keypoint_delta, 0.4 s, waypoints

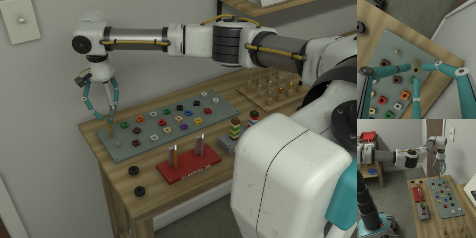R -224 666 863, 1 100 0, -51 0 86, 25, tips 0 -19 199, 16 9 200, -17 10 200. Camera 748, -1 62 79, 100 1 0

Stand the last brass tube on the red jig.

R501515500501500496497500503t500500500i500500500m499500500
